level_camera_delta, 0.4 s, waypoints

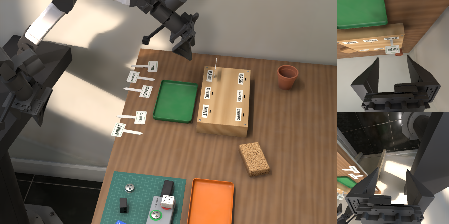R -419 1197 1179, 18 94 27, -91 6 40, 75. L 78 1149 1462, 74 66 -11, 14 0 99, 75. Camera 1299, 0 70 71, 100 0 0

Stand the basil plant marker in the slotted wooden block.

R500500500 L481477503501500506500
